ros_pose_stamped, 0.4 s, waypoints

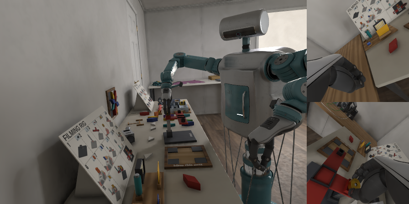R 461 -172 167, 2 -1 -100, 48 88 0, 23, tips 15 28 124, 24 65 126, 6 67 125. L 406 482 154, 0 0 -100, -100 -1 0, 0, tips 14 -44 124, 24 -51 125, 6 -53 125. Base. Camera 797 906 454, -22 -96 -19, -97 24 -8
right_pose: {position: {x: 0.4609, y: -0.1725, z: 0.1665}, orientation: {x: 0.246, y: 0.969, z: -0.001, w: 0.009}}
right_gripper: {position: 0.0230}
right_thumb: {thumb_x: 0.0148, thumb_y: 0.0277, thumb_z: 0.1240}
right_index: {index_x: 0.0240, index_y: 0.0648, index_z: 0.1256}
right_middle: {middle_x: 0.0062, middle_y: 0.0666, middle_z: 0.1251}
left_pose: {position: {x: 0.4064, y: 0.4822, z: 0.1539}, orientation: {x: -0.709, y: 0.705, z: 0.001, w: 0.002}}
left_gripper: {position: 0.0000}
left_thumb: {thumb_x: 0.0144, thumb_y: -0.0438, thumb_z: 0.1237}
left_index: {index_x: 0.0242, index_y: -0.0507, index_z: 0.1253}
left_middle: {middle_x: 0.0064, middle_y: -0.0529, middle_z: 0.1250}
base: {forward: 0.0000, left: 0.0000, turn_left: 0.000}

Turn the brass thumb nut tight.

right_pose: {position: {x: 0.4616, y: -0.1721, z: 0.1666}, orientation: {x: 0.505, y: 0.863, z: 0.003, w: 0.008}}
right_gripper: {position: 0.0080}
right_thumb: {thumb_x: 0.0177, thumb_y: 0.0522, thumb_z: 0.1160}
right_index: {index_x: 0.0216, index_y: 0.0504, index_z: 0.1206}
right_middle: {middle_x: 0.0061, middle_y: 0.0551, middle_z: 0.1206}
left_pose: {position: {x: 0.4072, y: 0.4817, z: 0.1538}, orientation: {x: -0.709, y: 0.705, z: 0.001, w: 0.003}}
left_thumb: {thumb_x: 0.0154, thumb_y: -0.0462, thumb_z: 0.1229}
left_index: {index_x: 0.0237, index_y: -0.0485, index_z: 0.1251}
left_middle: {middle_x: 0.0063, middle_y: -0.0514, middle_z: 0.1249}
base: {forward: -0.0002, left: -0.0006, turn_left: 0.000}
